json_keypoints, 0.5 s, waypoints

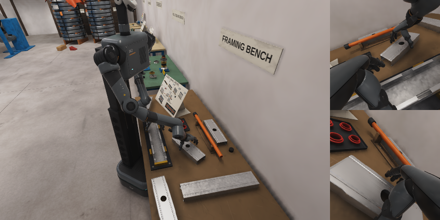R 509 -34 45, 0 0 -100, 43 90 0, 96, tips 17 -18 119, 30 112 121, 6 112 122, -18 112 118. L 243 -47 106, 17 -32 -93, -77 -63 7, 96, tips 17 18 120, 30 -111 121, 6 -112 122, -18 -112 118. Base. Camera 809 -873 984, -41 71 -57, 88 47 -3
{"right": {"points": [508.9, -33.3, 164.6, 484.1, -86.3, 44.9, 533.8, 18.5, 44.4], "thumb": [17.0, -18.1, 119.0], "index": [29.7, 111.6, 120.9], "middle": [5.6, 112.4, 121.9], "ring": [-18.5, 111.7, 118.0]}, "left": {"points": [221.8, -8.9, 218.0, 197.6, -83.5, 110.3, 287.5, -10.7, 102.1], "thumb": [17.3, 18.0, 119.7], "index": [29.6, -111.1, 121.1], "middle": [5.6, -112.3, 122.2], "ring": [-18.5, -111.9, 118.1]}, "base": [0.0, 0.0, 0.000]}

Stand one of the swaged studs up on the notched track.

{"right": {"points": [508.5, -33.9, 158.9, 483.8, -87.1, 39.2, 533.6, 17.7, 38.5], "thumb": [17.0, -15.1, 121.0], "index": [28.7, 105.6, 123.9], "middle": [5.6, 109.4, 123.9], "ring": [-18.5, 110.7, 119.0]}, "left": {"points": [221.5, -9.1, 218.1, 197.3, -83.7, 110.3, 287.2, -10.9, 102.2], "thumb": [17.4, 18.3, 119.5], "index": [29.6, -110.6, 121.7], "middle": [5.6, -111.6, 122.8], "ring": [-18.0, -112.0, 118.0]}}
